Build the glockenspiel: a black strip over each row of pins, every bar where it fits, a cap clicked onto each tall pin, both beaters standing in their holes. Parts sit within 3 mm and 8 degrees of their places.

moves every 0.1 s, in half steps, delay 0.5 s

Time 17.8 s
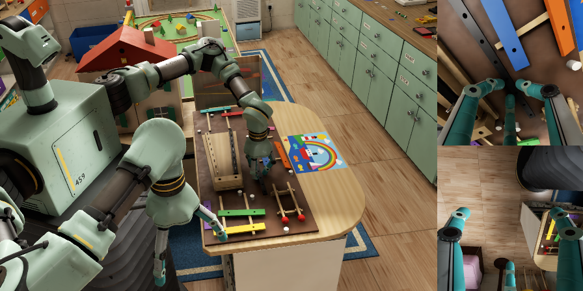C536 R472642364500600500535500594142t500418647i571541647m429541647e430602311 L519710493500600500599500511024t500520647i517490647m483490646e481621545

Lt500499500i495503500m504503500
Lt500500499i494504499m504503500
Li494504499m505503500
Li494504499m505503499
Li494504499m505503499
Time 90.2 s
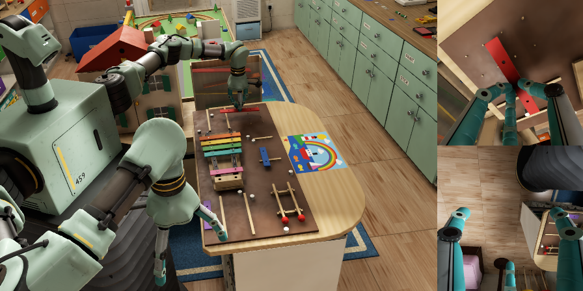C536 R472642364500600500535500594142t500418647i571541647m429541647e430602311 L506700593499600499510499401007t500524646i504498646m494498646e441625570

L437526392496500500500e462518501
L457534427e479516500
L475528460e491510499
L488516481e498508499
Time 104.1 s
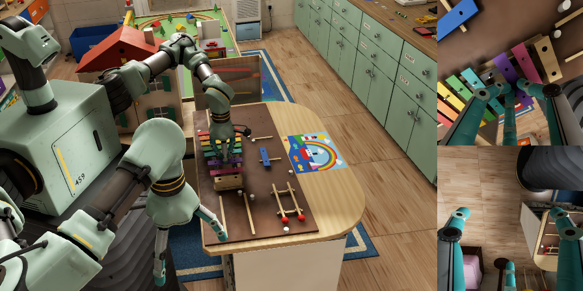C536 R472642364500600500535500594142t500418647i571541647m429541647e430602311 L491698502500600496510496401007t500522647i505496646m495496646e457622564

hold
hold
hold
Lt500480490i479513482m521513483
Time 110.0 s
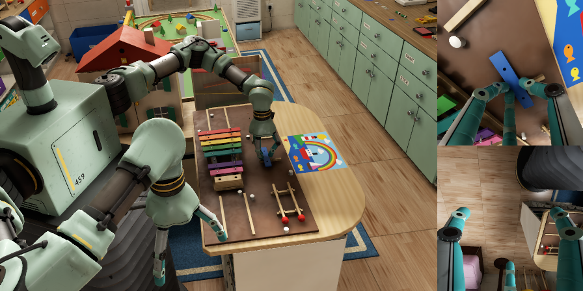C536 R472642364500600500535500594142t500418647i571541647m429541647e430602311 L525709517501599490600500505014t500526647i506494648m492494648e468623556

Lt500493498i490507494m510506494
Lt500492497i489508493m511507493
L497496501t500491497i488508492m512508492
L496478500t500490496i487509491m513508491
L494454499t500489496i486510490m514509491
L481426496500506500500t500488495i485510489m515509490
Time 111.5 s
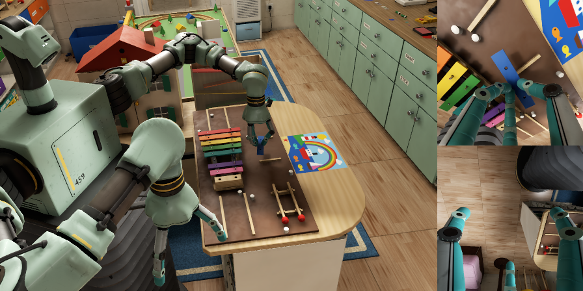C536 R472642364500600500535500594142t500418647i571541647m429541647e430602311 L519693516500600491599499485007t500523646i505497646m494497646e463621560

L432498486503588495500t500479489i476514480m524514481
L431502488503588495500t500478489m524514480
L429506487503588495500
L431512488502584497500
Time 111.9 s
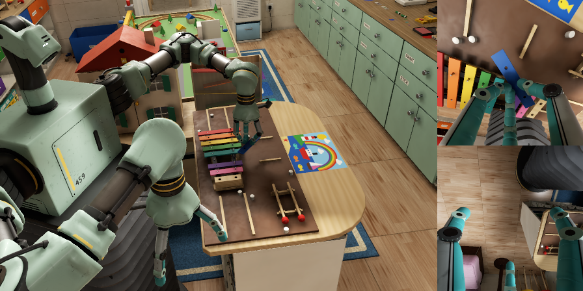C536 R472642364500600500535500594142t500418647i571541647m429541647e430602311 L509690514497600495581500442007t500523647i505497646m494497646e459621563

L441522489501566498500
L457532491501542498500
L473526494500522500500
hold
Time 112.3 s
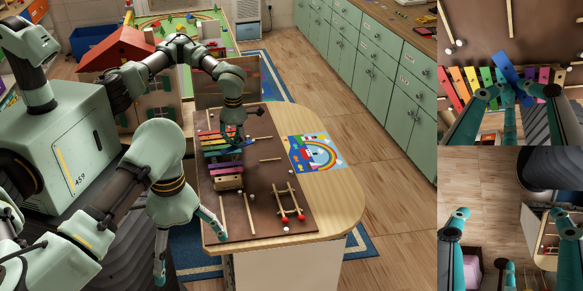C536 R472642364500600500535500594142t500418647i571541647m429541647e430602311 L499690512499600499546499411007t500523646i504497646m494497646e454622565

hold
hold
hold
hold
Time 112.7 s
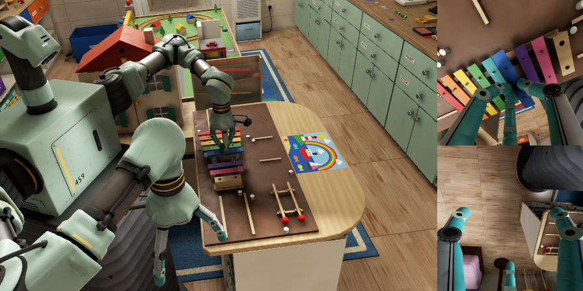C536 R472642364500600500535500594142t500418647i571541647m429541647e430602311 L490694511500600500513500401007t500523646i504497646m494497646e450624567

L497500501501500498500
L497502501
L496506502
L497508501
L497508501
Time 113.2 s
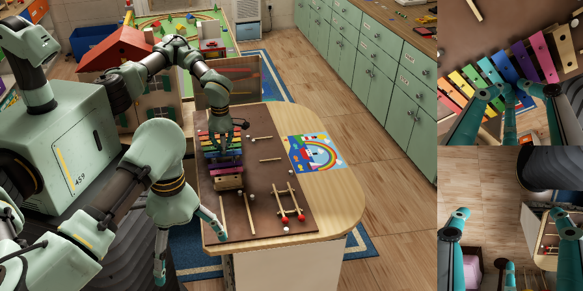C536 R472642364500600500535500594142t500418647i571541647m429541647e430602311 L489695510499600500511500401007t500523646i504497646m494497646e450624567

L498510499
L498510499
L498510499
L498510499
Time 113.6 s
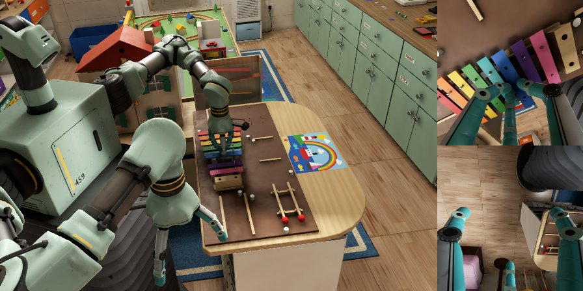C536 R472642364500600500535500594142t500418647i571541647m429541647e430602311 L489696511500600500511500401007t500523646i504497646m494497646e450624567

L498510499
L498510499
L498510499
L498506499
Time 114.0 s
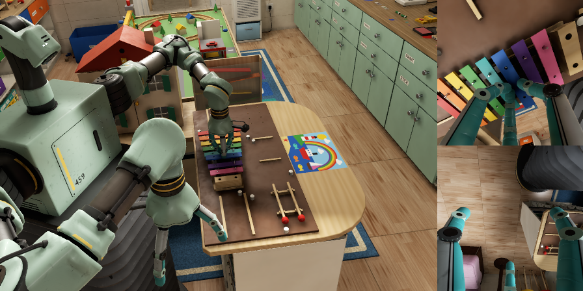C536 R472642364500600500535500594142t500418647i571541647m429541647e430602311 L489698511500600500511500401007t500523646i504497646m494497646e450624567

hold
hold
hold
L497498501t500481491i479513483m521513483
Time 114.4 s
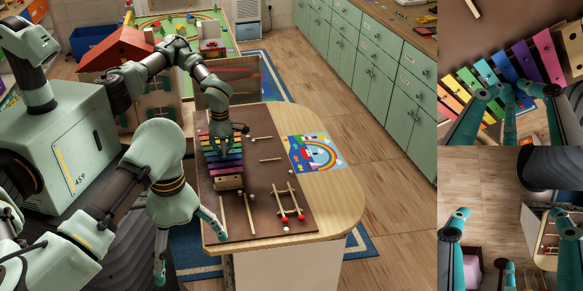C536 R472642364500600500535500594142t500418647i571541647m429541647e430602311 L490700511500600500511500401007t500523646i504497646m494497646e450624567

L497496501t500489496i493505493m507505493
L497492501t500499499i511495499m490495499
L498486499t500503500i517491501m484491501
L510474494
L528462488t500503501
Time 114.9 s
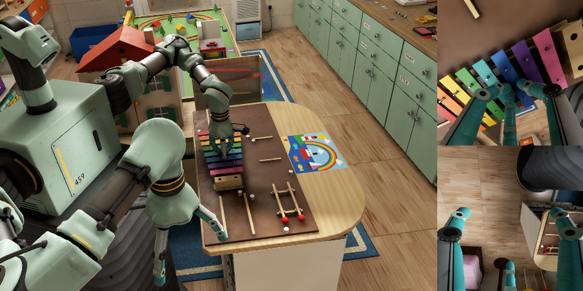C536 R472642364500600500535500594142t500418647i571541647m429541647e430602311 L490701511500600500510500401007t500522646i504496646m494496646e451624567

L563460479500496500500
Re502502501 L597466468500492500500e584468454
L622476460500488500500t500499500
L637484454500486500500
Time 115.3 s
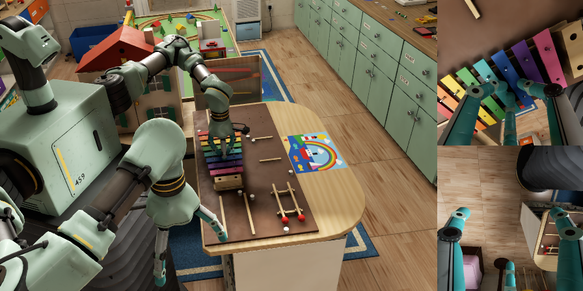C536 R472642364500600500535500594142t500418647i571541647m429541647e430602311 L490700511500600500511500401023t500524646i515491646m484491645e450624567

L643488453501484498500
L644494451501482498500
L644502451499482497500
L644510451499484497500
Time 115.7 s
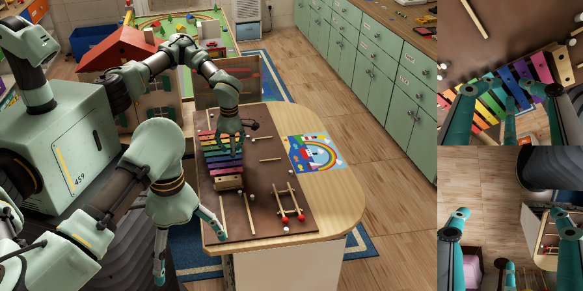C536 R472642364500600500535500594142t500418647i571541647m429541647e430602311 L500695508500600500513500401034t500526647i521487647m478487647e457623564

L632528456499486497500
L615542460499488497500
L578552473
L544550484501494498500
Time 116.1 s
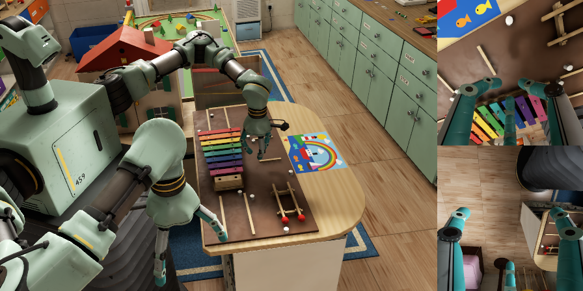C536 R472642364500600500535500594142t500418647i571541647m429541647e430602311 L522694501499600500521500402034t500525647i521487647m478487647e473617552

L517536494
hold
hold
hold
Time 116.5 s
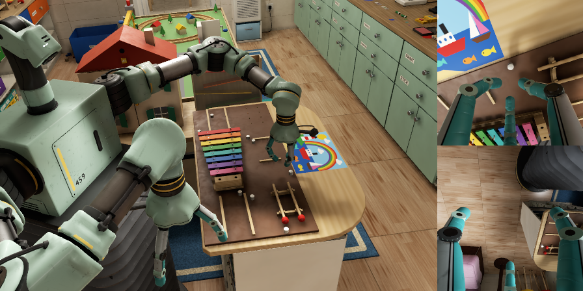C536 R472642364500600500535500594142t500418647i571541647m429541647e430602311 L541698495499600500528500404034t500525647i521487647m478487647e488618537

hold
L499508497
L499518497
L498526499
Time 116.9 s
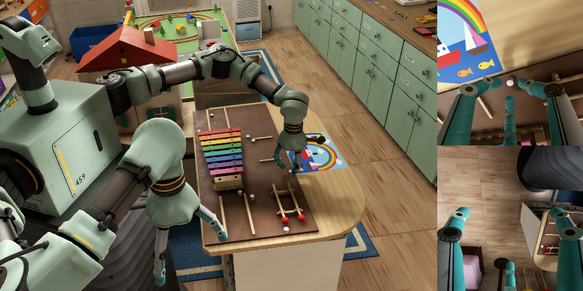C536 R472642364500600500535500594142t500418647i571541647m429541647e430602311 L547705493500600500531500405034t500525647i521487647m478487647e492622531

L498526499
L498518499
hold
hold
hold
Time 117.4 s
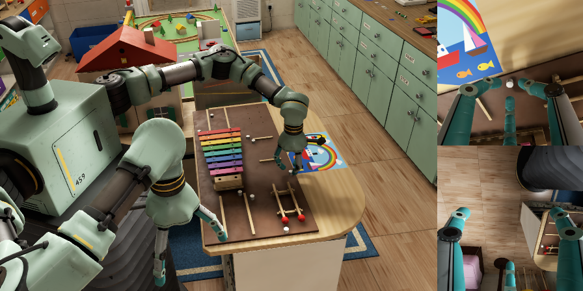C536 R472642364500600500535500594142t500418647i571541647m429541647e430602311 L547706493500600500531500405034t500525647i521487647m478487647e492623530

hold
Lt500495500i495503500m504503500
hold
Lt500495500i495503500m504502500
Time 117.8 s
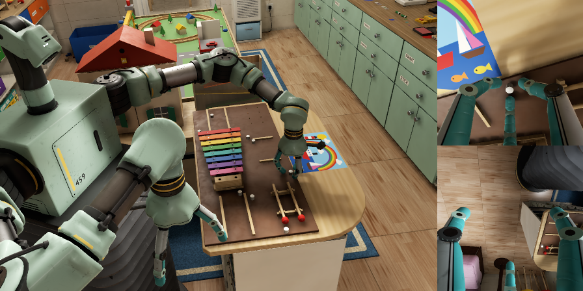C536 R472642364500600500535500594142t500418647i571541647m429541647e430602311 L547710493500600500531500405034t500525647i521487647m478487647e492625529

Lt500495500i495503500m505502500
Lt500495500i495503500m504502500
Lt500495500i495503500m504503500
Lt500495500i495503500m504503500
Lt500495500i495503500m505503500
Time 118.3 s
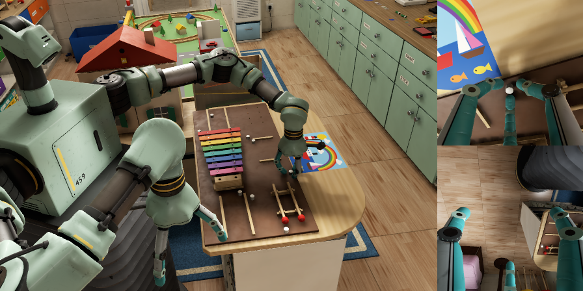C536 R472642364500600500535500594142t500418647i571541647m429541647e430602311 L547710493500600500531500405026t500520647i518490647m481489647e492625529

Lt500495500i495503500m505503500
Lt500495497i493504495m507504496
Lt500490494i486508490m513507491
Lt500486491i481511486m518510487
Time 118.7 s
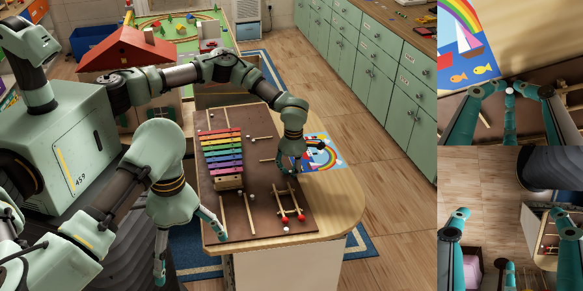C536 R472642364500600500535500594142t500418647i571541647m429541647e430602311 L547710493500600500531500405014t500514647i512493647m486492647e492625529

Li483510488
Lt500487493i483509489m517510489
hold
hold
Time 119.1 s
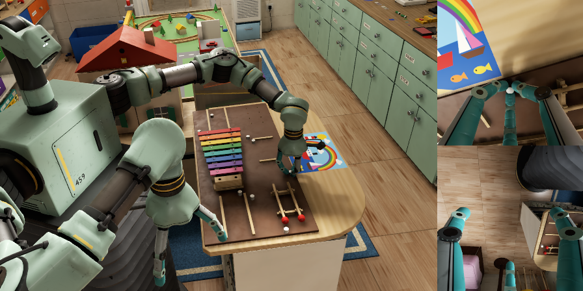C536 R472642364500600500535500594142t500418647i571541647m429541647e430602311 L547710493500600500531500405010t500512647i510494647m487493647e492625529

L496476500
L492452502
L475422511
L452402523e468444548
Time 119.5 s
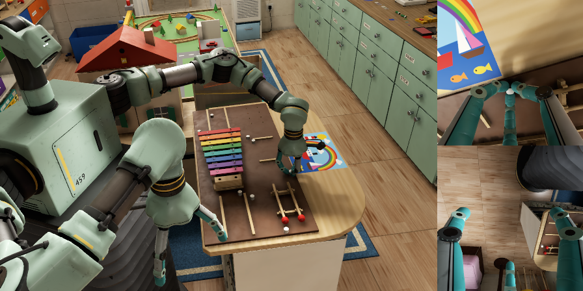C536 R472642364500600500535500594142t500418647i571541647m429541647e430602311 L547710493500600500531500405008t500511646i510495646m488493646e492625529

L421404537
L394420552
L373446561
L363468566
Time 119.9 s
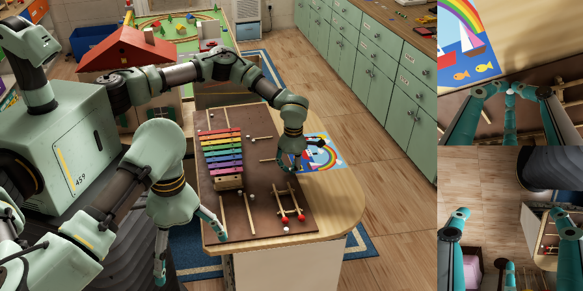C536 R472642364500600500535500594142t500418647i571541647m429541647e430602311 L547707493500600500531500405008t500511646i510495646m488493646e492624530

L359486569
L357496568
L364506565i483507489
L374514559
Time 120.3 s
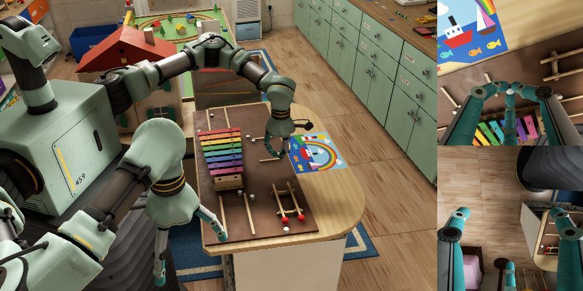C536 R472642364500600500535500594142t500418647i571541647m429541647e430602311 L535693499501600500531500405008t500511646i510495646m488493646e484616541

L403526544
L435532529
L466526515
hold
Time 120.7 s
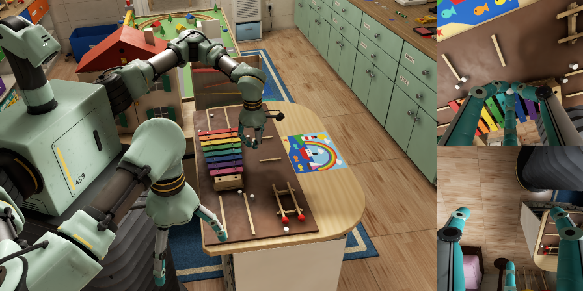C536 R472642364500600500535500594142t500418647i571541647m429541647e430602311 L514691510501600500531500405008t500511646i510495646m488493646e467618557

hold
hold
hold
hold
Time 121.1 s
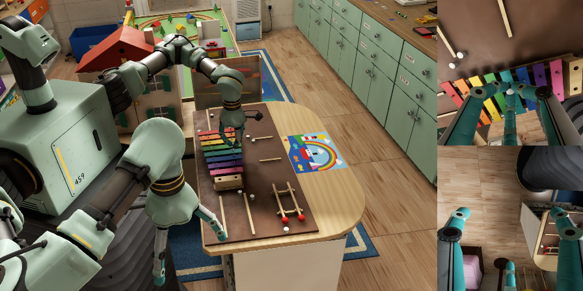C536 R472642364500600500535500594142t500418647i571541647m429541647e430602311 L499695517500600500531500405008t500511646i509494646m488493646e452623566

L498498499
L498500499
L501504498
L498506499
L498508499
L498508499
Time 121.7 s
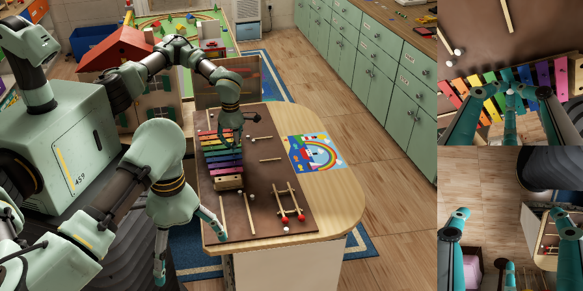C536 R472642364500600500535500594142t500418647i571541647m429541647e430602311 L498696517500600500531500405008t500511646i509494646m488493646e450624567

L498508499
L498506499i484507490
hold
hold
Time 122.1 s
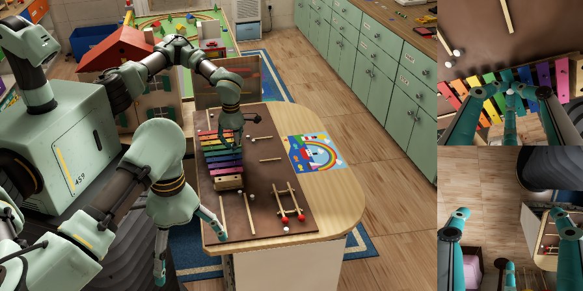C536 R472642364500600500535500594142t500418647i571541647m429541647e430602311 L499697517500600500531500405008t500511646i509494646m488493646e451624567

hold
L497498498
hold
hold
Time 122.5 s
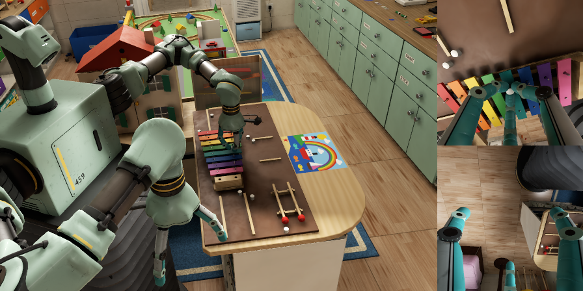C536 R472642364500600500535500594142t500418647i571541647m429541647e430602311 L499699517500600500531500405008t500511646i509494646m488493646e451624567

L497504501t500485492i481509488m521512486
L497512501t500482489i476512484m525514482
L497518501t500481488i476512483m526515481
L497520498
L496516500t500482489i476512483
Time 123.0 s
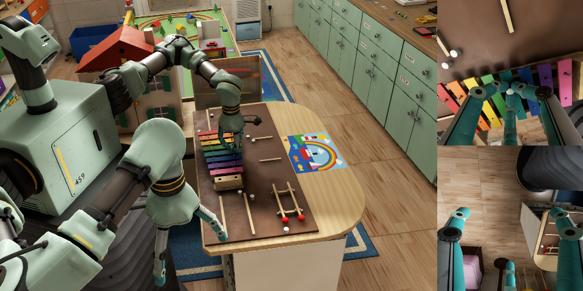C536 R472642364500600500535500594142t500418647i571541647m429541647e430602311 L499699517500600500531500405008t500511646i509494646m488493646e451624567

hold
Li476514482m524514483
hold
hold
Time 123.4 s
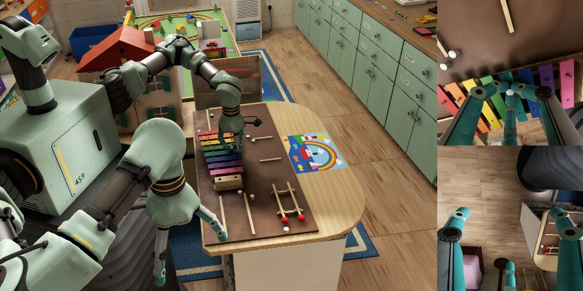C536 R472642364500600500535500594142t500418647i571541647m429541647e430602311 L499701517500600500531500405007t500510645i509495646m488493646e452624566

hold
L496504500t500486492i481511487m519511488
L496496500t500495498i493504497m507504497
L496494500t500501500i501500500m499500500
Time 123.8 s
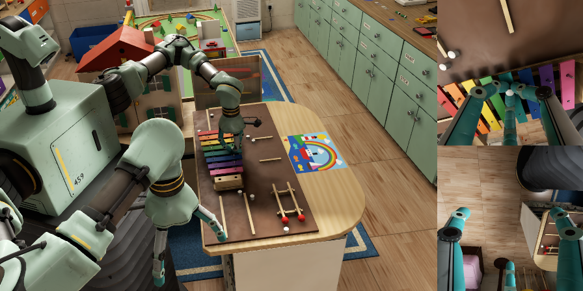C536 R472642364500600500535500594142t500418647i571541647m429541647e430602311 L499701517501600500531500405006t500510645i509495645m488493645e452624566

L496492500t500502500i501499500m499499500
L496488500t500503500i502499500m498499500
L495482501t500504500i503498500m497498500
L488468509t500507500i506496500m495497500
L480456523i506496500m496498500
L459458550498494499500t500504501m498499501e428524525
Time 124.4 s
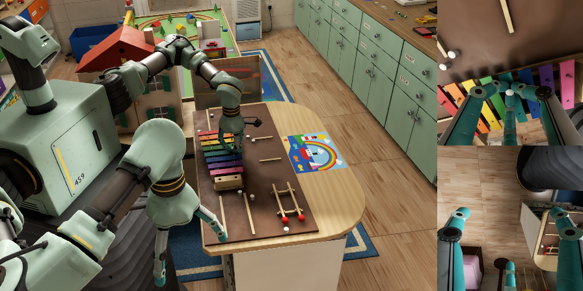C536 R472642364500600500535500594142t500418647i571541647m429541647e430602311 L499701517500600500531500405009t500511646i510494646m487493646e452624566

L440466581500488500500t500502501i502499501e391536537
L421480605500480500500e367546534
L410488617500478500500e350546529
L405494621500476500500
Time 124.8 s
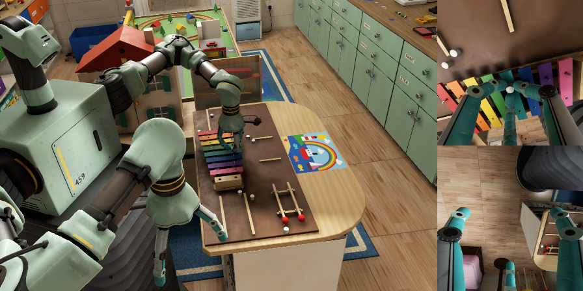C536 R472642364500600500535500594142t500418647i571541647m429541647e430602311 L498699517500600500531500405018t500516646i514492646m484491646e451624567

L404498622500474500500
L406502623502474501500e357516501
L409508623502474501500e368510493
L417530609502478501500e394514488
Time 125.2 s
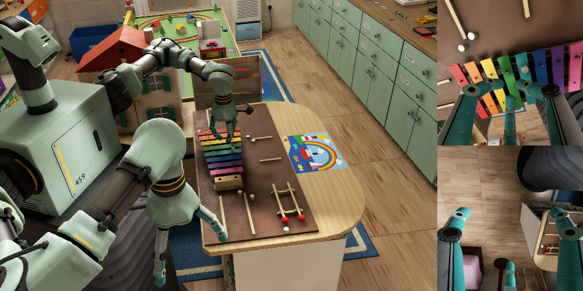C536 R472642364500600500535500594142t500418647i571541647m429541647e430602311 L493694526500600500534500406026t500520646i518489646m482489647e436629572

L429552591502480501500e414522485
L452562560502486501500
L474558533
L489540512
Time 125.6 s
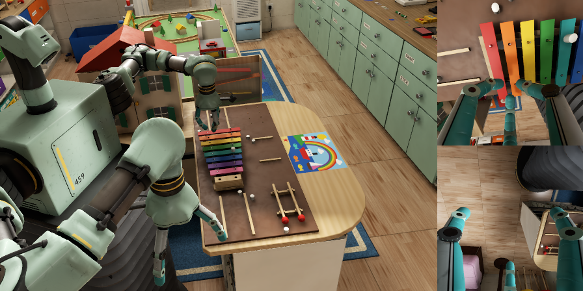C536 R472642364500600500535500594142t500418647i571541647m429541647e430602311 L477693547501600499548499412026t500521647i518489647m482490647e411634574

hold
hold
hold
hold
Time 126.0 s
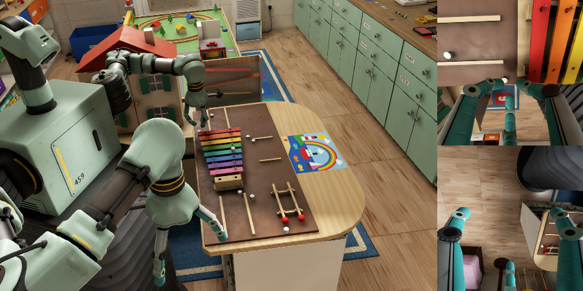C536 R472642364500600500535500594142t500418647i571541647m429541647e430602311 L465700562500600500557500418026t500521647i518489647m482490647e396637572

L497508501
L497518501
L497526501
L497524501
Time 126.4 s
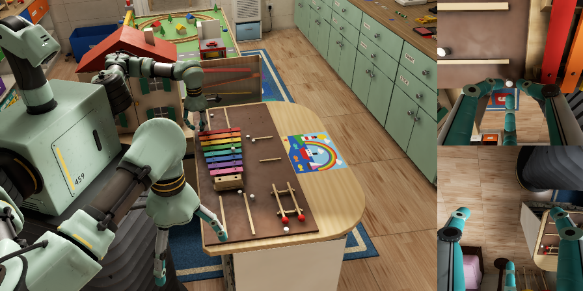C536 R472642364500600500535500594142t500418647i571541647m429541647e430602311 L464705564500600500559500419026t500521647i518489647m482490647e395638571

L497516501
L497508501
L498502499
hold
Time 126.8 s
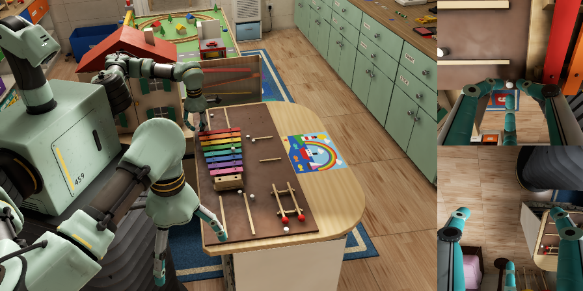C536 R472642364500600500535500594142t500418647i571541647m429541647e430602311 L464707564500600500559500419026t500521647i518489647m482490647e395639571

hold
hold
Lt500495500i495503500m504503500
hold
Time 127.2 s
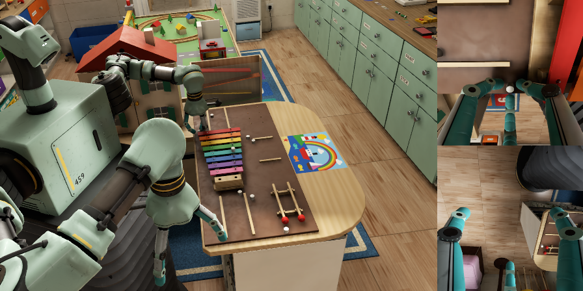C536 R472642364500600500535500594142t500418647i571541647m429541647e430602311 L464710564500600500558500419026t500521647i518489647m482490647e395640571

Lt500495500i495503500m505503500
Lt500495500i495503500m505502500
Lt500495500i495503500m505502500
Lt500495500i495503500m505503500
Lt500497498i495503497m504503497
Lt500492495i489507492m511506493
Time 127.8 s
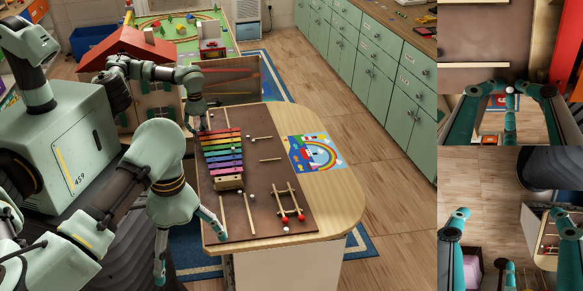C536 R472642364500600500535500594142t500418647i571541647m429541647e430602311 L464710564500600500558500419019t500517647i515491647m484491647e395640571

Lt500487493i483510488m517510489
Lt500486493i482510488m518510489
Li483510489
Lt500487493m517509489
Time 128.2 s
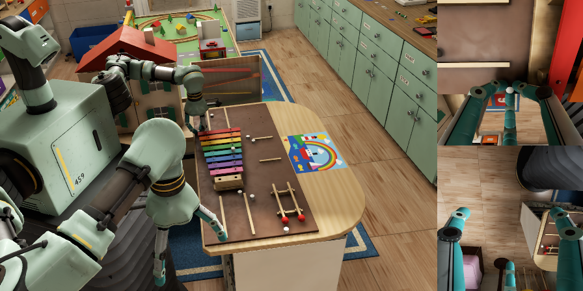C536 R472642364500600500535500594142t500418647i571541647m429541647e430602311 L464710564500600500558500419011t500513647i512493648m488493648e395640571

hold
hold
L498476499e500500500
L502454497e502486504
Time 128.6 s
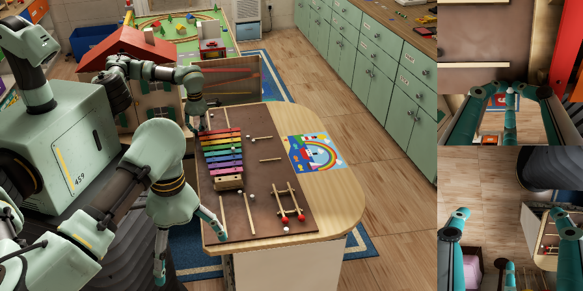C536 R472642364500600500535500594142t500418647i571541647m429541647e430602311 L464710564500600500558500419008t500512646i510494646m489494646e395640571

L513422489e514474508
L531402479
L558402459
L586418443
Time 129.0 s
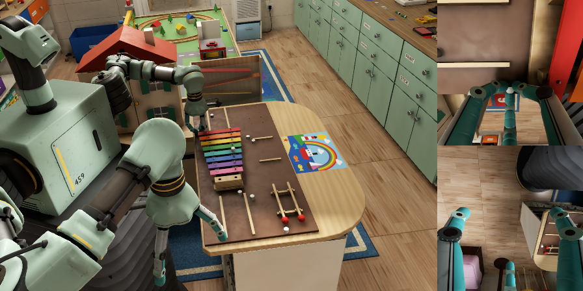C536 R472642364500600500535500594142t500418647i571541647m429541647e430602311 L464710564500600500558500419008t500512646i510494646m490494646e395640571

L606446427i484512489m515510490e632480511
L619472421e649488502
L618494420
L609508427
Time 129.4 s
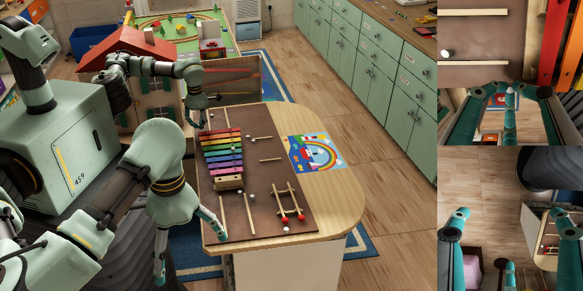C536 R472642364500600500535500594142t500418647i571541647m429541647e430602311 L466701563500600500558500419008t500512646i510493646m490494646e396637572

L580522445
L550530464
L523524481
hold
